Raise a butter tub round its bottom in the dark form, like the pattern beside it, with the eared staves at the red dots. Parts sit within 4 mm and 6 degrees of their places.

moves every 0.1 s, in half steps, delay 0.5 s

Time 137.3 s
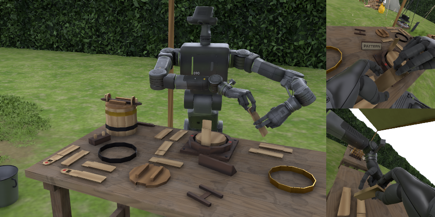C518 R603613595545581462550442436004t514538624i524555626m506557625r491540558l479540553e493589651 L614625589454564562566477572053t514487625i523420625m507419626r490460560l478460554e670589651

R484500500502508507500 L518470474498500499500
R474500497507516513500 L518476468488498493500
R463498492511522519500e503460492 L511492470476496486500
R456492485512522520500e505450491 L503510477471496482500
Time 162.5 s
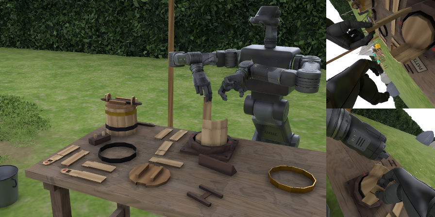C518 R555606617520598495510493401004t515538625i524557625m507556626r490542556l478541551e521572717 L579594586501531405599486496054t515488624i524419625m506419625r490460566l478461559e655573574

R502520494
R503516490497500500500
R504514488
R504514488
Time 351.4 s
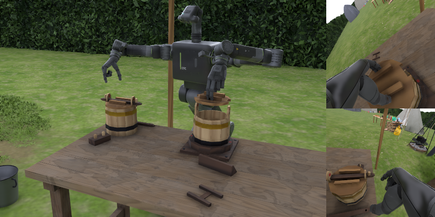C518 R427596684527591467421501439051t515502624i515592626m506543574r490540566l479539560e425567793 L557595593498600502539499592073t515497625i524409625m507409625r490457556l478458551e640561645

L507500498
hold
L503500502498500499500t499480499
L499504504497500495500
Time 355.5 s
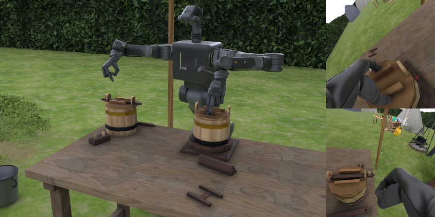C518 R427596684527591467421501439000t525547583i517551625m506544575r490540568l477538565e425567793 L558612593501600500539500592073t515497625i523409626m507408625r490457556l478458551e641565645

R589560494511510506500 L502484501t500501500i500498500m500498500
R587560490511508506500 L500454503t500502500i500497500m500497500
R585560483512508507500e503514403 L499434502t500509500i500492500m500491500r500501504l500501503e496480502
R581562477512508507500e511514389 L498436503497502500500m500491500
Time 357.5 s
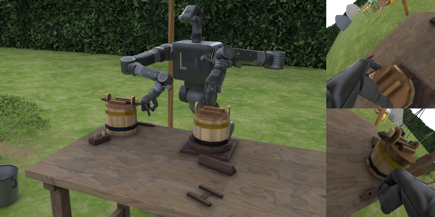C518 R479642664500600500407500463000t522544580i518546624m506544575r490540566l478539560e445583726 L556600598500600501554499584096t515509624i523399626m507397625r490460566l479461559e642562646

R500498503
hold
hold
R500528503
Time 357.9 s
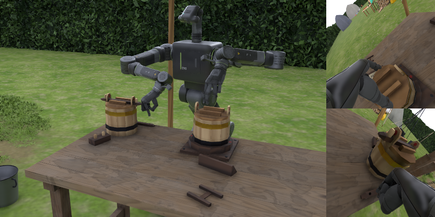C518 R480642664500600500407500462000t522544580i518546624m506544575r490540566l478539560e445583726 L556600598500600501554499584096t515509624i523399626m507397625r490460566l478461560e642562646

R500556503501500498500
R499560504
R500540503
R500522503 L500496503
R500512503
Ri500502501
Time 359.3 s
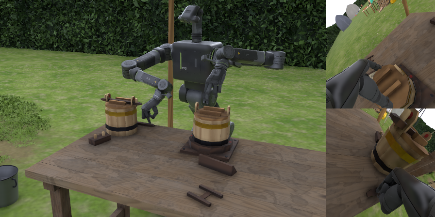C518 R480654664500600500407500463000t522544580i518546624m506544575r490540566l477539560e447590726 L556600598500600501554499584096t515509624i523399626m507397625r490460566l478461560e643562646

R523500493
R522500494i499505501
R523502493
R523502493i499505502
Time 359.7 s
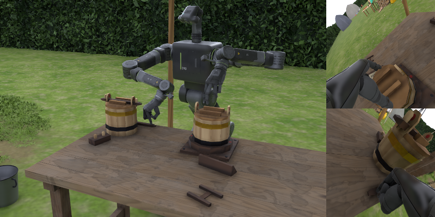C518 R483654663500600500407500463000t522544580i517547624m506544575r490540566l477539560e449590724 L556600598500600501554499584096t515509624i523399626m507397625r490460566l478461560e642562646

R521500493
R515502497
R506500499
R502488501i500502500
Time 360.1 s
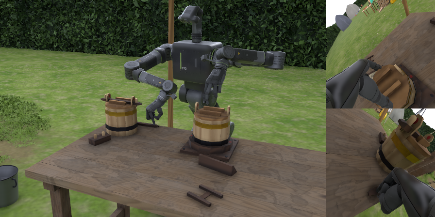C518 R487654661500600500407500463000t522544580i517547624m506544575r490540566l477539560e452590722 L556600598500600501554499584096t515509624i523399626m507397625r490460566l478461560e642562646

R499470502i500501500
R498436503i500497499e494464495
R498412503i500496499e492450494
R500434503i501496499e494462495
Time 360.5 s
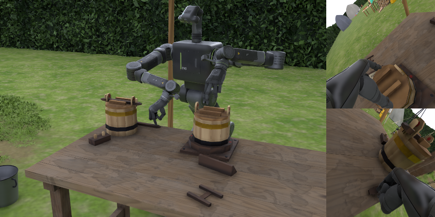C518 R491654660500600500407500463000t522544580i517552626m506544575r490540566l477539560e455591719 L556600598500600501554499584096t515509624i523399626m507397625r490460566l478461560e642562646

R499472504i501496499e500486497
Ri500498500
hold
R499500502i500501500
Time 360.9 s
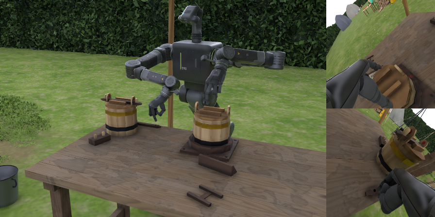C518 R490643659500600500407500462000t522544580i517550625m506544575r490540566l477539560e453585719 L556600598500600501554499584096t515509624i523399626m507397625r490460566l478461560e642562646

hold
Ri500502501
Ri500502501
R498498503
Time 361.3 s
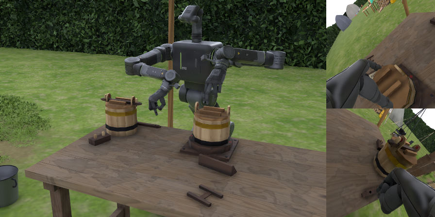C518 R490640660501600500407501463000t522544580i517546624m506544575r490540566l477539560e453583719 L556600598500600501554499584096t515509624i523399626m507397625r490460566l478461560e642562646

hold
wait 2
Lm499501500
Lt501501500i498497499m499515499
Lt501502499i495496498m498540487
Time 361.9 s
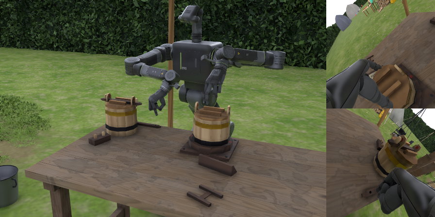C518 R490640660501600500407501462000t522544580i518548625m506544575r490540566l477539560e453583719 L556600598500600501554499584096t515509624i523399626m507397625r490460566l478461560e642562646

Lt500503499i493496498m499553464
Li494496498m501540454
Lm501518465
hold
Lm500501495
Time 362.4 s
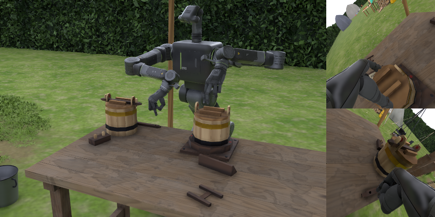C518 R490640660501600500407501462000t522544580i518548625m506544575r490540566l477539560e453583719 L556600598500600501554499584088t515510624i521398625m505416623r490460566l478461560e642562646

hold
hold
hold
R478486528499496492500 L473492537502494501500t500497501i500501500
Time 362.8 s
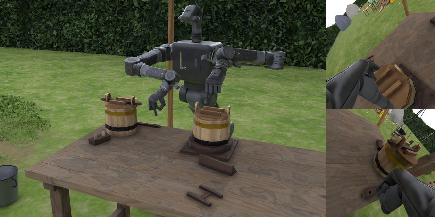C518 R490640660501600500407501462000t522544580i518548625m506544575r490540566l477539560e453583719 L556600598500600501554499584071t515512623i515397624m506456577r490460566l478461560e642562646

R455474554498490483500 L446486572504488501500t500493502i500503501
R440466570496486482500 L429482594504486501500t500488501i500507501
R440466570498486486500e430478590 L426482592503488500500t500487500i500510500e445470470
R444464568499486489500e438474591 L425494589503492500500t500490497e433466468
R447464565502484491500e447474596 L426508582503494500500t500492493i500505498e424470474
R446464562502482494500e455476599 L424520578502494501500t501489486i500506490e414476473
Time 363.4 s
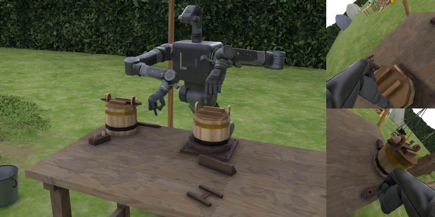C518 R488638663504600500408504461000t522544580i518548625m506544575r490540566l478539560e445583726 L553599602499600502551499586068t515511623i515399625m506456575r490460566l478461560e639561644

R443462562501480496500e461476604 L419530577t501490485i501511482
R442462561500476497500e469476608 L420536572500498500500t501489489i501510484
R441458558501474498500 L420542569500498500500t500495495i501509491
R445456554500472500500 L420548567i500503498
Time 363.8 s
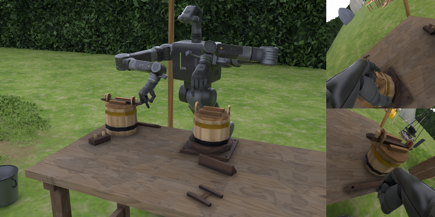C518 R476632677514599500413512451000t522544580i518548625m506544575r490540566l478539560e432578745 L537597620499600504545497589047t515496623i515410626m506456575r490460566l478461560e626555638

R449454546499470502500 L422552563500498500500t500497500i500505500
R453458537499468504500 L426556559t500497499i500502499m500500499e385516501
R459462529498468506500 L427560557500498500500t500499500i500502500e389518509
R466466524497470508500 L428566553i500502500
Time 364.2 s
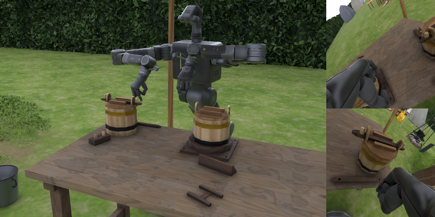C518 R464624689516599503422515439000t522544580i518548625m506544575r490540566l478539560e425573767 L521604635499600504542497591027t516482607i516423608m506456575r490460566l478461560e605552632

R470470519497470508500 L429570551t500496499i501506498m500500498r500500498l501499498
R476472514495470506500 L435572548498500499500t500499500i500501500m500500501r500501500l501500500
R480474512495470506500 L439576546i500498501r500500501e408544532
R484478510494470508500 L447574542m500500501r500500501l500500501
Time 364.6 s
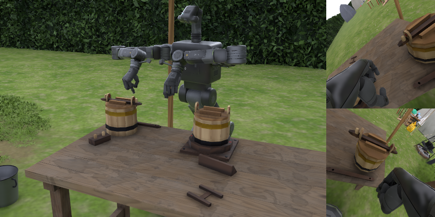C518 R454616697514599505435513425000t522544580i518548625m506544575r490540566l478539560e424570782 L506614646500600504541497591022t516479607i517428608m506456574r490460566l478461560e587554631

R485480509494470508500 L454568535497500500500
R487484510493468509500 L465564528
R490484510494472508500 L473554522
R495490506496482505500 L485532513
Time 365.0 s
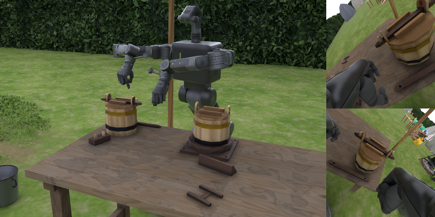C518 R447610701508600505453508412000t522544580i518548625m506544575r490540566l478539560e425569793 L491629656500600504540497591018t516477606i517432606m506456573r490460565l479461559e566562635

L496510505
hold
hold
hold
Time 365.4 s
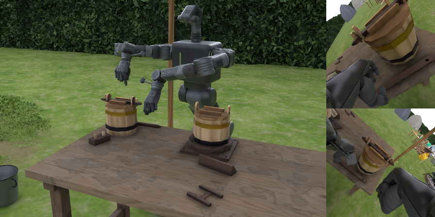C518 R442606703501600501475501403000t522544580i518548625m506544575r490540566l478539560e427569802 L480645664502600502540497591021t516478606i517428608m506456574r490460566l479461560e550573643

hold
hold
R504498501
R507498501
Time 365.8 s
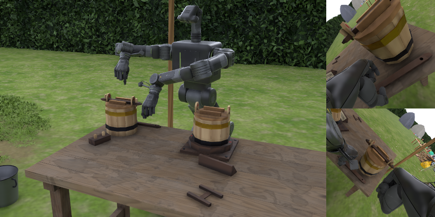C518 R442605703500600500481500402000t522544580i518548625m506544575r490540566l478539560e427569802 L478648666501600502540498591021t516478606i517428608m506456574r490460566l479461560e549575643

hold
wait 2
L488530499e487516510
L477560497e477532520
L481564498
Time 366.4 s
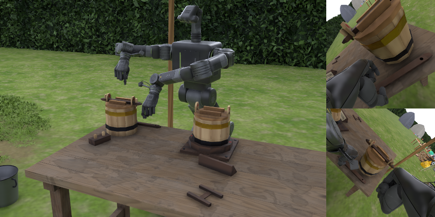C518 R442606703500600500480500402000t522544580i518548625m506544575r490540566l478539560e427569802 L478648666501600502540498591021t516478607i517428608m506456574r490460566l479461560e549575643

L494546498t501497500i500503500
L503528500t501495500i500505500
L504514501i500505500
Li501505500
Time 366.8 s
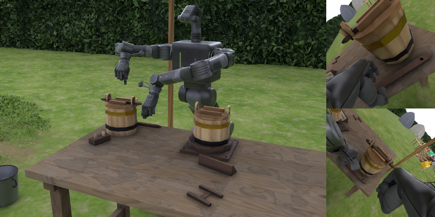C518 R442606703500600500480500402000t522544580i518548625m506544575r490540566l478539560e427569802 L476652665501600502540497591021t516478607i517428608m506456574r490460566l479461560e547578645

Lt500498500i500505500
Lt500498500i500505500
Lt500497500i500505501
Lt500497500
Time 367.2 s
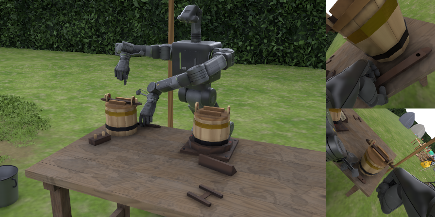C518 R442606703500600500480500402000t522544580i518548625m506544575r490540566l478539560e427569802 L475661665501600502540497591017t517476607i517431608m506456574r490460566l479461560e546582646

Lt500497500i500505501
Lt500500499i500502499
Lt501497498i501504498m500500498r500500498l500500498
L503494502t501493496i501506496m500500497r500500497
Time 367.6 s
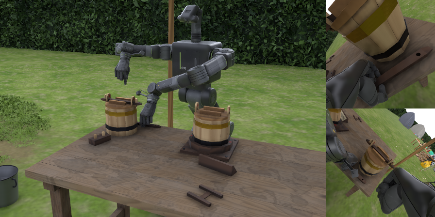C518 R442606703500600500480500402000t522544580i518548625m506544575r490540566l478539560e427569802 L474661665501600502540498591011t517472607i518436607m506457574r490460566l479461560e546582647

L506480502m500500497r500500497l501500497
L514458501t500493497i501509496m500500497r500500497
L522446502m500500497r500500497l501499497e511462486
L519454502m500500497r500500497
L513472500i502509496m500500497r500500497l500500498
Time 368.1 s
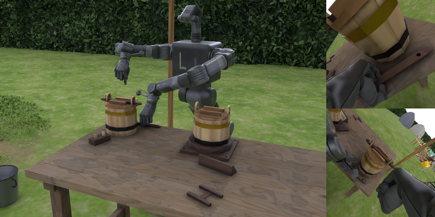C518 R442606703500600500480500402000t522544580i518548625m506544575r490540566l478539560e427569802 L474661665501600502540498591008t517471606i518439608m506457573r490460566l479461559e546582647

Lm500500497r500499497l500500498
L503494500
Lm500500497r500499498l500499498
hold
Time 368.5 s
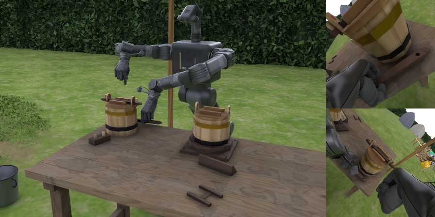C518 R442606703500600500480500402000t522544580i518548625m506544575r490540566l478539560e427569802 L477654665501600502540498591007t518469606i518438608m506457569r490460561l479460555e548576644

hold
L539480480504502508500m500499499r499499499l500499499
L575462460510506516500
L597448451511506519500e631466437
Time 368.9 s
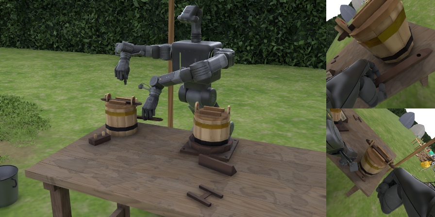C518 R442606703500600500480500402000t522544580i518548625m506544575r490540566l478539560e427569802 L478651665501600502540498591006t518469606i518438608m506457565r490459558l479460553e549576644

L596446456509504515500i501509495m500499500r500499499e625464454
L592444458507504511500e626464466
L588446460507504508500e630468477
L591444459505502507500e637470488
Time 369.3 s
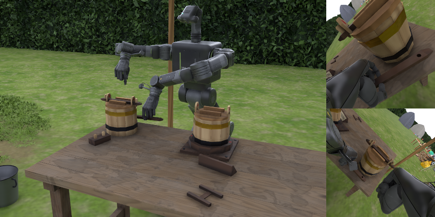C518 R442606704500600500480500402000t522544580i518548625m506544575r490540566l478539560e427569802 L480650664500600503541498591007t518469606i519438608m506456563r490459557l478459552e552575642

L592444458504502508500e638472502
L592448458502502507500
L590450456503502505500
L591448455503502505500
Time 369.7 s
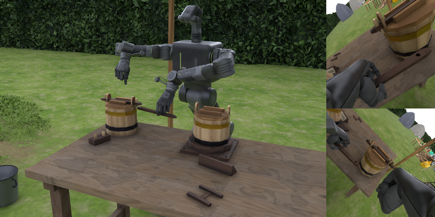C518 R442606703500600500480500402000t522544580i518548625m506544575r490540566l478539560e427569802 L499640655489599509545497589007t518469607i518438608m506455563r490458556l478458551e579568631

L589450455
L589452455502502504500
L590452451502502504500
R500498500 L590454451502502504500
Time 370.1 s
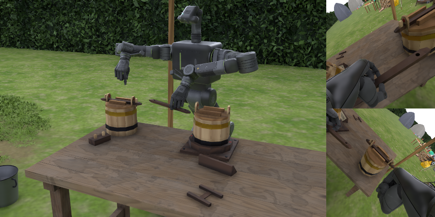C518 R442606703500600500480500402000t522544580i518548625m506544575r490540566l478539560e427569803 L519627646483598513547497588007t518469607i518438608m506455563r490457556l478458551e615562633

L588456450
L589460448502500501500
L589462445502500501500
L587464444
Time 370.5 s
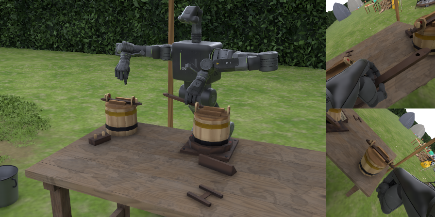C518 R442606703500600500480500402000t522544580i518548625m506544575r490540566l478539560e427569803 L538617636480597515548497588007t518469607i518438608m506455563r490457556l478458551e642565645

L586468443
L588472440500500500500e528524542
Re500492503 L587474438499500502500e520524533
L585478437e513518523
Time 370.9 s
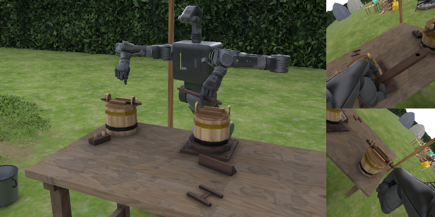C518 R442605703500600500480500402000t522544580i518548625m506544575r490540566l478539560e427569802 L554610627478596516548497588007t518469607i518438608m506455563r490457556l478458551e655569657

L585482434e506510512
L583490430498498499500
L580496428497498498500
L576504425497498495500
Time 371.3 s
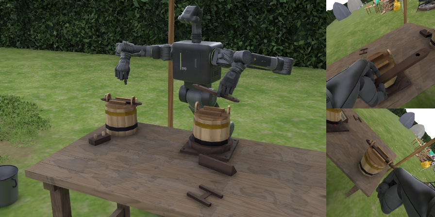C518 R442605703500600500480500402000t522544580i518548625m506544575r490540566l478539560e427569803 L575602614477596516548497588007t518469607i518438608m506455563r490457556l478458551e664575669

L573508423495498493500
L569518422493496492500
L562528421492494491500
L553540420491494488500
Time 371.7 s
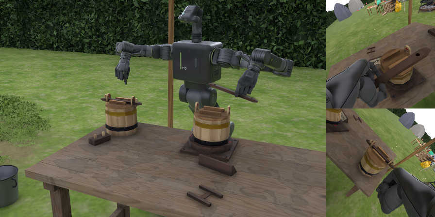C518 R443605703500600500480500402000t522544580i518548625m506544575r490540566l478539560e427568803 L591599602476596515548498588007t518469607i518438608m506455563r490457556l478458551e665577671

L539548424488492486500
L522556436485490480500
L507554452483490479500
L498534473488494486500
